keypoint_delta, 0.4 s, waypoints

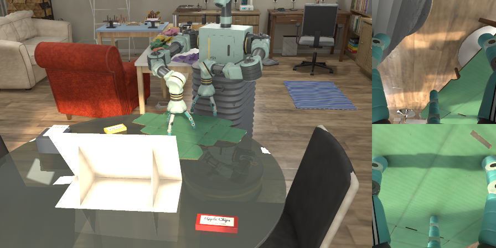R -56 747 1604, 0 100 -1, 44 0 90, 142, tips 0 -82 147, 72 42 146, -71 42 147. L 99 745 1830, 0 100 0, 56 0 -83, 140, tips 0 78 147, 68 -39 147, -68 -39 147. Base. Camera 762, -1 41 91, 100 2 0

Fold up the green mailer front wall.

R502516505505501508498500494t500500500i496496502m501495500 L491506482503501496498501503t500499501i500500500m500500500 B500500500
